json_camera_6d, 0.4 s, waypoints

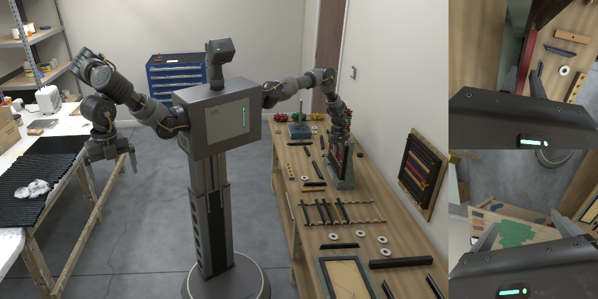R -326 76 1013, 5 87 49, 86 -29 42, 110. L 672 27 2014, 5 95 29, -100 4 2, 26. Base. Camera 2001, -5 -87 -49
{"right": {"position": [-0.326, 0.076, 1.013], "rotation": [-0.502, -0.407, 0.763, 0.863, -0.286, 0.416], "gripper": 0.110}, "left": {"position": [0.672, 0.027, 2.014], "rotation": [-0.004, 0.294, -0.956, -0.999, 0.044, 0.017], "gripper": 0.026}, "base": [0.000, 0.000, 0.000]}

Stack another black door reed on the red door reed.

{"right": {"position": [-0.327, 0.076, 1.013], "rotation": [-0.502, -0.406, 0.763, 0.863, -0.286, 0.416], "gripper": 0.110}, "left": {"position": [0.654, -0.017, 1.978], "rotation": [0.152, 0.303, -0.941, -0.987, 0.101, -0.126], "gripper": 0.026}, "base": [0.000, 0.000, 0.000]}
